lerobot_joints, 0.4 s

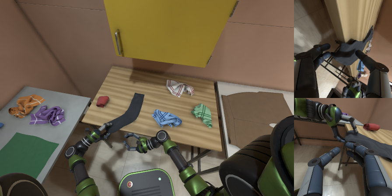R joints -18 -17 95 72 -80 -13, 367 80 800, 48 85 -21, 87 -42 26, 14, tips 0 -16 145, 12 15 147, -12 15 147. L joints 31 -12 86 99 -83 73, 466 195 772, 54 -63 -56, 36 -42 83, 63, tips 0 40 146, 12 -39 146, -12 -39 146. Torso joints 600. Base. Head -9 54. Camera 103 -11 1595, 57 -9 -81, -15 -99 0
{"right_j1.pos": -18.4, "right_j2.pos": -17.0, "right_j3.pos": 95.2, "right_j4.pos": 72.5, "right_j5.pos": -80.1, "right_j6.pos": -13.0, "right_grip.pos": 11, "right_thumb_x.pos": 0.0, "right_thumb_y.pos": -15.8, "right_thumb_z.pos": 145.4, "right_index_x.pos": 11.5, "right_index_y.pos": 15.1, "right_index_z.pos": 146.7, "right_middle_x.pos": -11.5, "right_middle_y.pos": 15.1, "right_middle_z.pos": 146.8, "left_j1.pos": 31.2, "left_j2.pos": -11.8, "left_j3.pos": 86.1, "left_j4.pos": 98.6, "left_j5.pos": -82.6, "left_j6.pos": 73.1, "left_grip.pos": 50, "left_thumb_x.pos": 0.0, "left_thumb_y.pos": 40.5, "left_thumb_z.pos": 145.7, "left_index_x.pos": 11.5, "left_index_y.pos": -39.3, "left_index_z.pos": 146.4, "left_middle_x.pos": -11.5, "left_middle_y.pos": -39.0, "left_middle_z.pos": 146.4, "t1.pos": 599.7, "forward.pos": 0.0, "left.pos": 0.0, "turn_left.pos": 0.0, "pan.pos": -8.7, "tilt.pos": 54.5}

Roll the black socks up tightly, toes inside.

{"right_j1.pos": -18.4, "right_j2.pos": -17.0, "right_j3.pos": 95.2, "right_j4.pos": 72.5, "right_j5.pos": -80.1, "right_j6.pos": -13.0, "right_grip.pos": 11, "right_thumb_x.pos": 0.0, "right_thumb_y.pos": -16.6, "right_thumb_z.pos": 146.0, "right_index_x.pos": 11.5, "right_index_y.pos": 15.2, "right_index_z.pos": 146.8, "right_middle_x.pos": -11.5, "right_middle_y.pos": 14.6, "right_middle_z.pos": 146.9, "left_j1.pos": 29.1, "left_j2.pos": -10.9, "left_j3.pos": 84.8, "left_j4.pos": 100.0, "left_j5.pos": -80.8, "left_j6.pos": 72.4, "left_grip.pos": 50, "left_thumb_x.pos": 0.0, "left_thumb_y.pos": 41.0, "left_thumb_z.pos": 145.7, "left_index_x.pos": 11.5, "left_index_y.pos": -39.7, "left_index_z.pos": 146.4, "left_middle_x.pos": -11.5, "left_middle_y.pos": -39.1, "left_middle_z.pos": 146.5, "t1.pos": 599.7, "forward.pos": 0.2, "left.pos": 0.0, "turn_left.pos": 0.0, "pan.pos": -8.7, "tilt.pos": 54.4}
